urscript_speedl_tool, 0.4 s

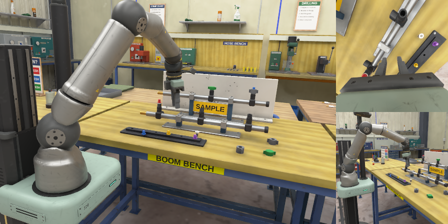R 46 250 1096, 11 99 10, 31 6 -95, 30. Base. Camera 372, 1 25 97, 100 -4 0

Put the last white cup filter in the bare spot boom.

speedl(in_tool([0.074, 0.174, 0.067, 0.08, 0.22, -0.65]), a=5)
rq_move(186)
set_base([0.000, 0.000, 0.000])
